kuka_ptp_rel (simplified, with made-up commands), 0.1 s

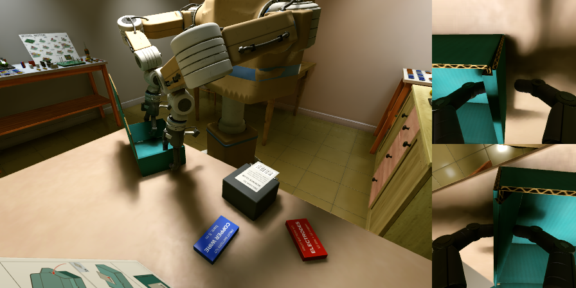R joints 85 8 -112 105 -70 -26 95, 356 -111 30, 25 1 -97, -3 100 0, 20, tips 0 -18 128, 0 19 129. L joints 85 15 -113 110 -64 -28 93, 347 120 24, 23 -9 -97, 0 100 -9, 30, tips 0 22 130, 0 -24 130. Torso joints 548. Base. Camera 485 678 465, -43 -72 -54, -87 50 2

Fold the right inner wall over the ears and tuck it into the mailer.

R: GRIP(4.9)
R: SET_thumb({thumb_x 0.0, thumb_y 1.4, thumb_z -0.3})
R: SET_index({index_x 0.0, index_y -1.2, index_z -0.5})
L: GRIP(28.0)
